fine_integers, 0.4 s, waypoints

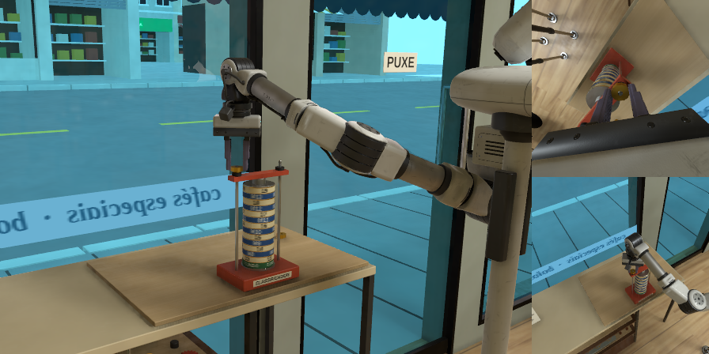R 681 398 319, 0 0 -100, 61 79 0, 29. Base. Camera -448 1136 583, 79 -58 -21, -59 -81 1
68075,39838,31932,-10185,-29715,-57,2921,0,0,0

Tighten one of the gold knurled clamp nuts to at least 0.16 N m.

68063,39881,31971,-21814,-22634,-54,2120,-22,-41,-1
